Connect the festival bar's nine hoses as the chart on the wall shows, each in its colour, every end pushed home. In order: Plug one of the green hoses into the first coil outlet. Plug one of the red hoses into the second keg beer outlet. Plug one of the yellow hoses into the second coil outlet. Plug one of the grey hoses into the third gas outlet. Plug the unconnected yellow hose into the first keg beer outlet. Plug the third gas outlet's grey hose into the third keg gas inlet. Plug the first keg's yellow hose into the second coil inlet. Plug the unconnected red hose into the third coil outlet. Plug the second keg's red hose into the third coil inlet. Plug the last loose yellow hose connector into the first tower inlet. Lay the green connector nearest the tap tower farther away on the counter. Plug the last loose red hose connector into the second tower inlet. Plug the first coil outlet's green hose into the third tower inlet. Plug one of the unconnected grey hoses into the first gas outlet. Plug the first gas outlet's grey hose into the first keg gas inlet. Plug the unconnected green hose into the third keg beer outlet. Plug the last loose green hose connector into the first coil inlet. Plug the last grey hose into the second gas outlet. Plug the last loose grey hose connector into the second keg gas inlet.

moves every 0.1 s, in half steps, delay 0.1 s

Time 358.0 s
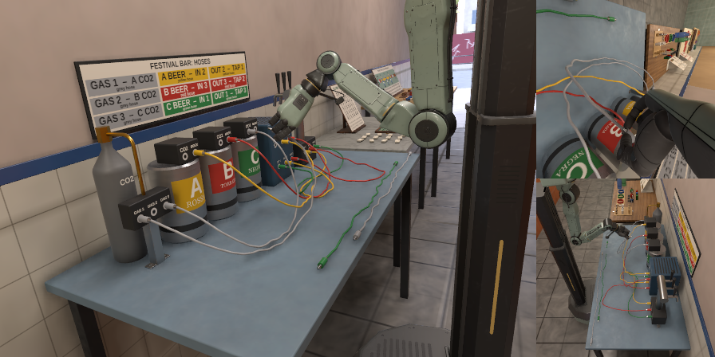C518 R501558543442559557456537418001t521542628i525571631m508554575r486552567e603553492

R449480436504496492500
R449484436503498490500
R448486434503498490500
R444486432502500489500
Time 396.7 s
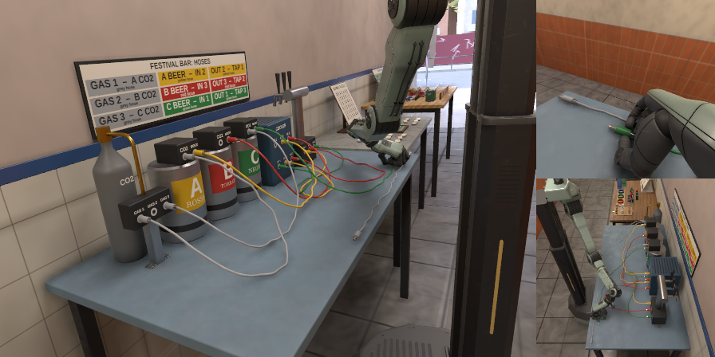C518 R633628652527590535587493451007t523537628i523576631m508552589r487548580e592558561

R502508499
Rt499498502
hold
Ri500498500
Rt500502502i501495500
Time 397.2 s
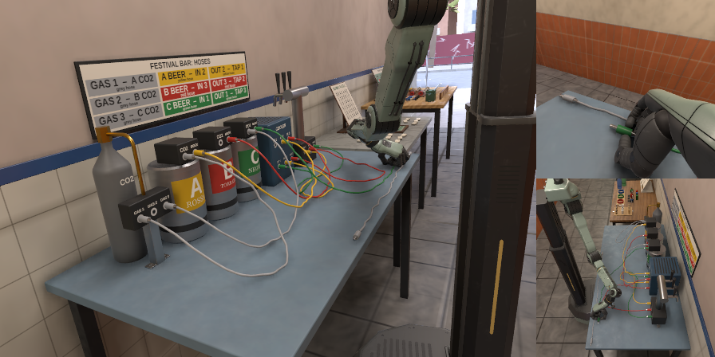C518 R632628652527590535587493451006t523539627i523576631m508552589r487548580e592557561

hold
Rt500502501i501495500
Rt499497501i500499500
Rt500505497i501492495m500500499r500500498
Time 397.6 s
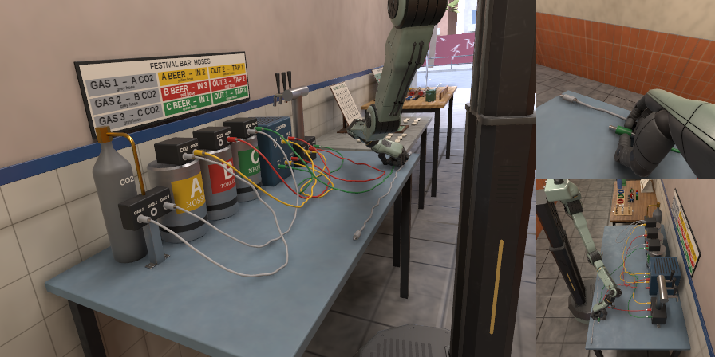C518 R632628652527590535587493451002t523540628i524572631m508552589r487548580e592557561

Rt501515493i503483490m500500496r500500496
R502506499t502521490i504479487
Rm500500496r500500496
Rt502521490m500500496r500500497
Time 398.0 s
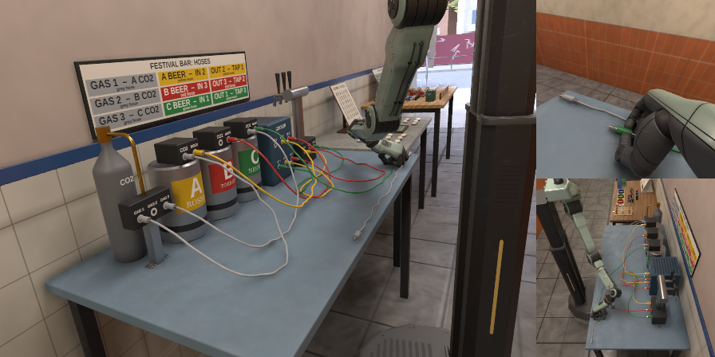C518 R633628652527590535587493451000t523541627i525569629m508552585r487548576e592557561

Ri504480488m500500496r500500497
Rm500500496r500501497
Rt502521489i504479488m500500496r500501497
hold
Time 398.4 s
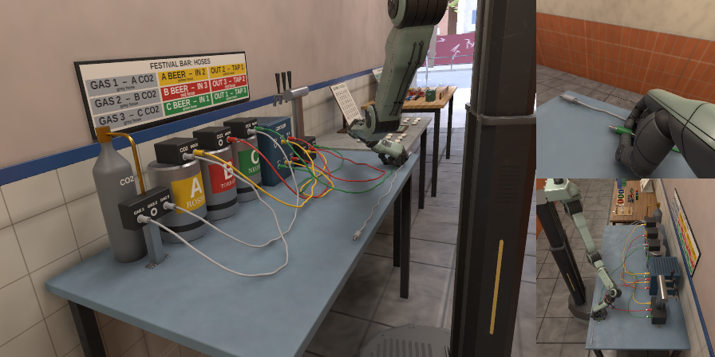C518 R633628652527590535587493451000t523542627i524569630m508552580r487549572e592557561

Rm500501497r500501497
hold
hold
R500488493500500500500t503522488m500501499r500502499
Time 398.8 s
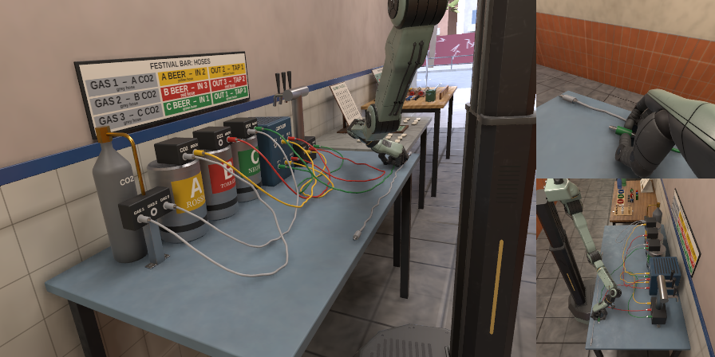C518 R633628652527590535587493451000t523541627i524569630m508553577r486550568e592557561

R497466490503498500500
R495446493506494501500t502521489i504480488m500501499
R494438492508488501500
R491436491510484500500t503522488i505479487
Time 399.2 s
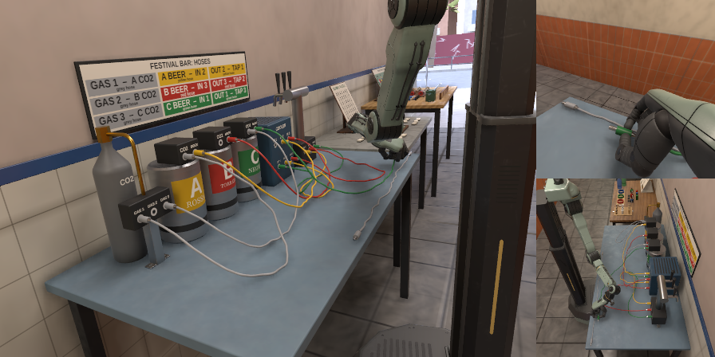C518 R632620651525589539589495454001t523542628i525569630m508554576r486552568e592561556

R486434490513482501500
R481432491517480500500
R470428489520476500500
R458422486524472500500
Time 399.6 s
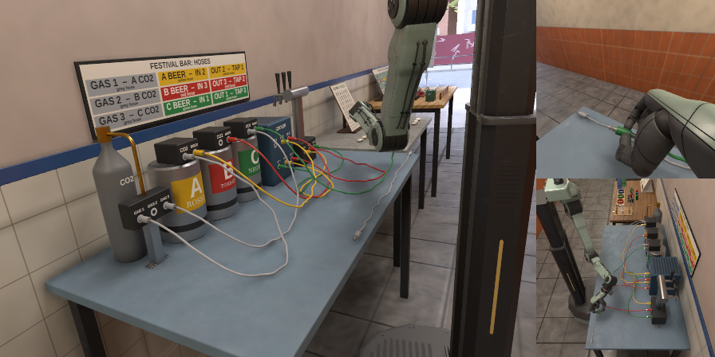C518 R628605650518584551594500467001t522542628i524569631m508554576r486552568e592568543

R444422483525470497500
R431426483527468496500
R420434481525468494500
R413440478521468492500
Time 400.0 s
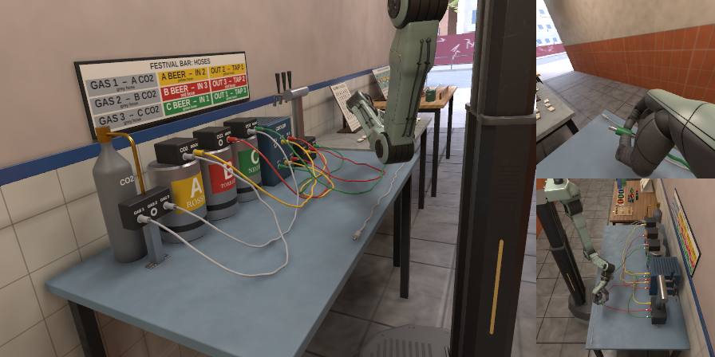C518 R615588647505573568599502490001t522542628i524569631m508554576r486552568e591574528

R407446476520468490500
R400454473516468488500
R395462469512468486500
R392468469510468486500
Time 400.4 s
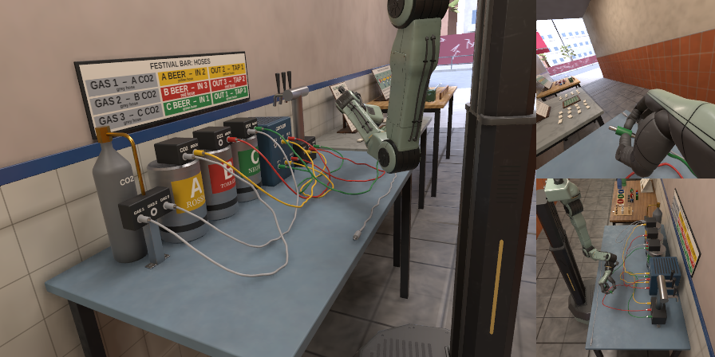C518 R593576641494564577599494513001t522542628i524569631m508554576r486552568e590577515

R389476469507468485500
R389484469501470484500
R390490466497470482500
R388496464493468483500
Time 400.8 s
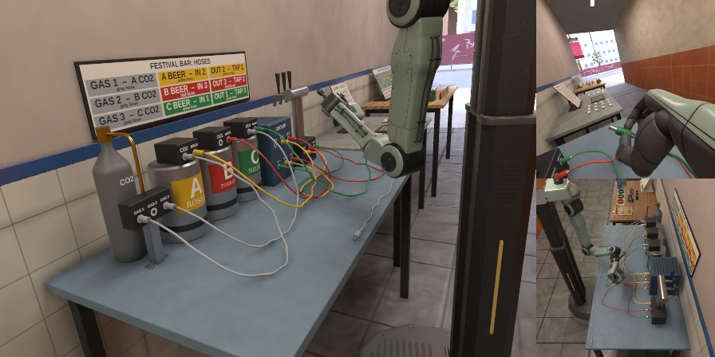C518 R569571634485563576592481534001t522542628i524569631m508554576r486552568e589578509

R390504463490468483500
R392510462486468483500
R394518462483468483500
R397522463480468482500
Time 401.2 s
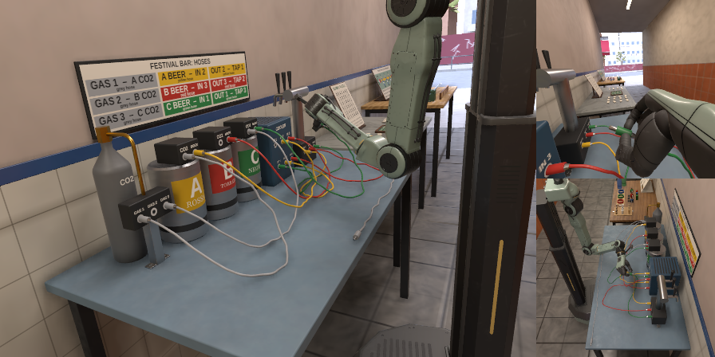C518 R545573625478571566579473555001t522542628i524569631m508554576r486552568e587578508

R403530464476468483500
R407538463474468484500
R416540469474470487500
R431540476476472490500
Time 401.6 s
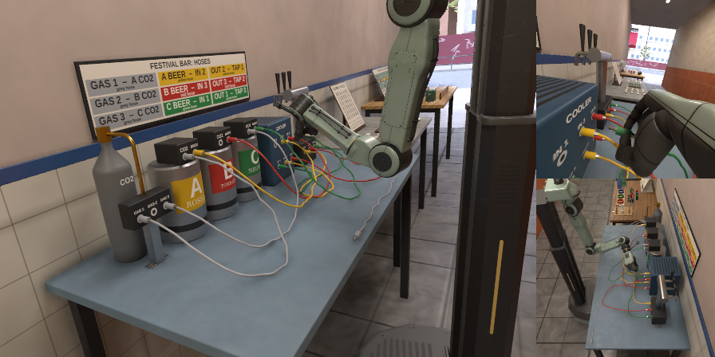C518 R525580616475584548560475576001t522542628i524569631m508554576r486552568e582577510

R444534486483478493500
R457526494488488497500
R468514500492494499500
R480508502t503521489i505480488r500500499
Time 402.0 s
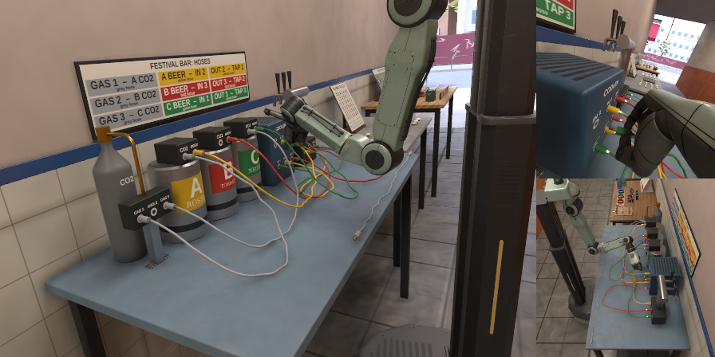C518 R513587613474590534549482585001t522542628i524569631m508554576r486552568e577576514

R490502503t502518490i504482489
R497498502t502514493i503486492m500500498r500501498
Rt501510496i502490495
Rm500500499r499500500
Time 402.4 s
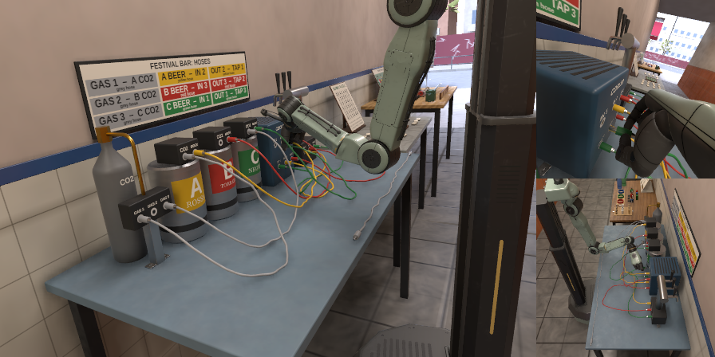C518 R511588614474591533548483586001t522541628i525569631m508554575r486552566e575575515

Rm500500501r500499501
hold
R500500500
R498500504
R494498512
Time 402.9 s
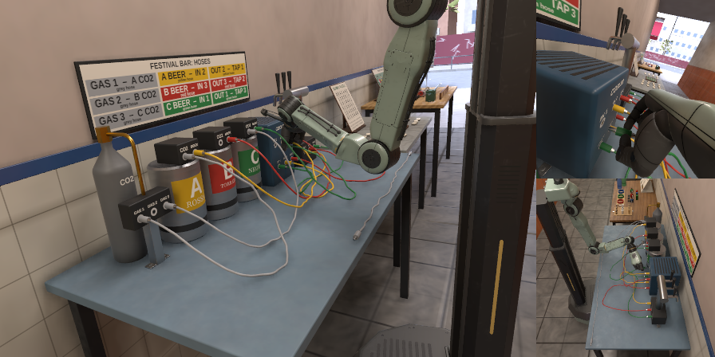C518 R511588614474591533548483586001t522541629i525569631m508554575r486552567e575575515

R490498514
R490498510
R489498505
R489498505
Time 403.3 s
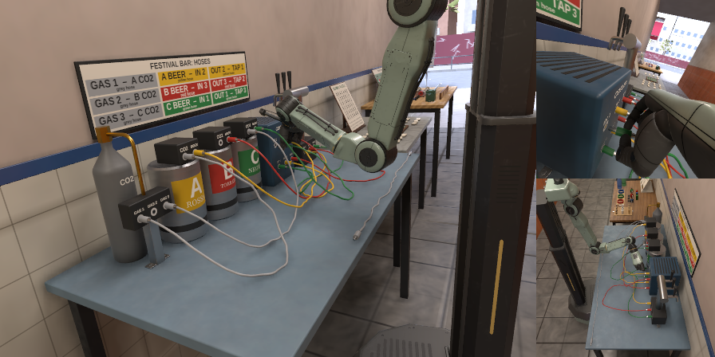C518 R509588616474591533548483586001t522541629i525569631m508554575r486552567e573575517

R490500503501504502500
R492500499502508503500
R490498497502510503500
R490498497
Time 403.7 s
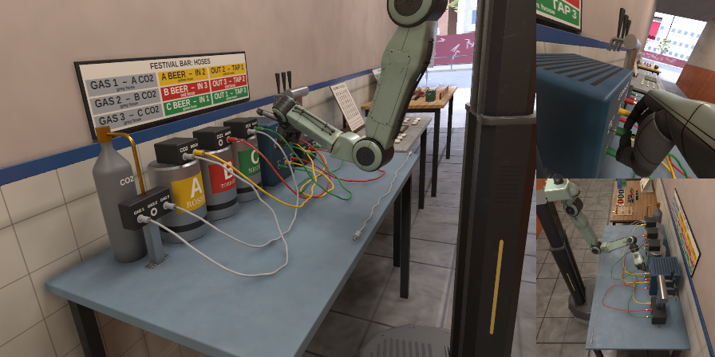C518 R507587617474590535551483584001t522541629i525569631m508554575r486552567e572574518

R491498501t502512494i502489494
R492498506t503514493i503486493
R492500506t503516491i503484491
R491502504t504519490i503482490
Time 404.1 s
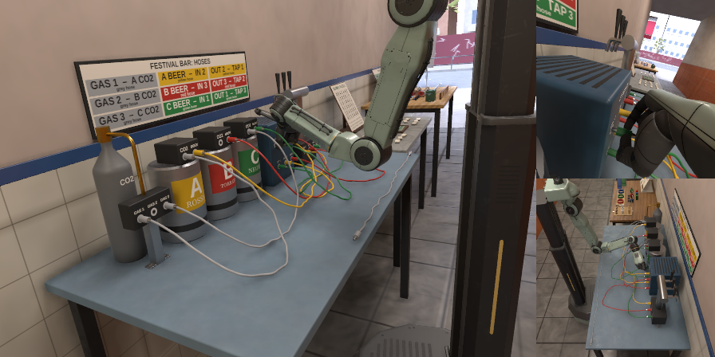C518 R507587617474590536554483583001t521541629i525569631m508554575r486552567e570574519

R491502501t504521488i502480487
Rt504523487i501478486
Rt505523487
Ri505479486
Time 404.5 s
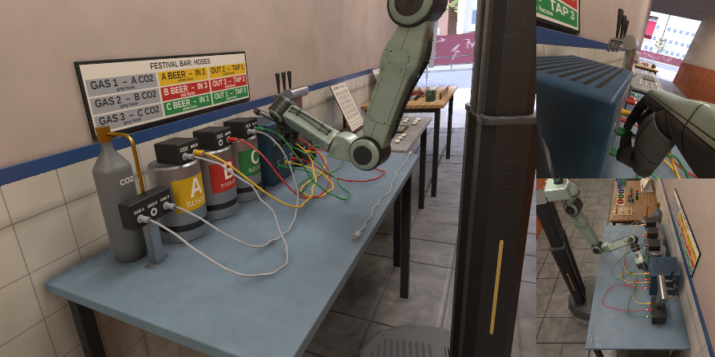C518 R505587617474590536554483583001t521542628i524569631m508554575r486552567e570573519

hold
hold
R499500506
R494500509
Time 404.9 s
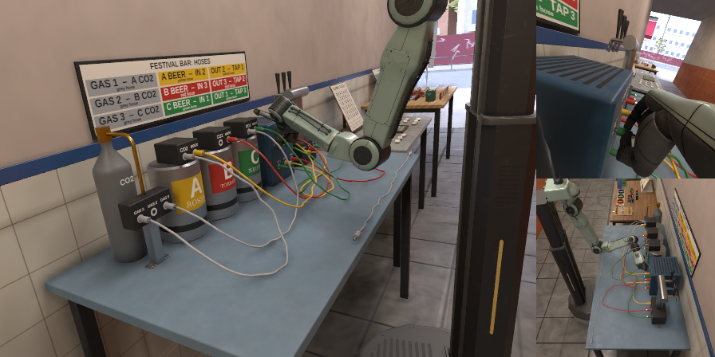C518 R505587618474590536553483583001t521542628i524569631m508554575r486552567e570573519

R487500512
R479498512
R474496511
R472496513
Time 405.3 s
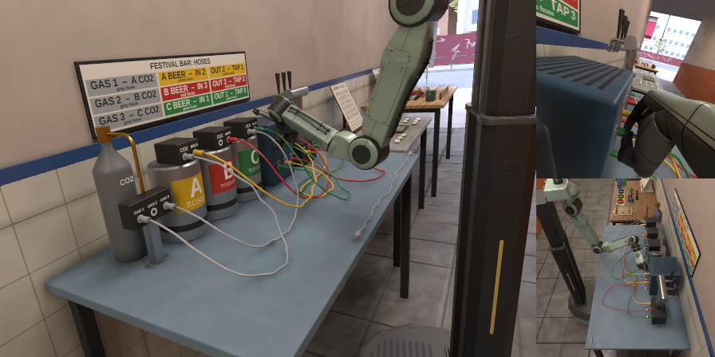C518 R505587618474590536554483583001t519542628i524569631m508554575r486552567e568573520

R473498514t507522488
R479500512
R482498513501498502500
R488498511
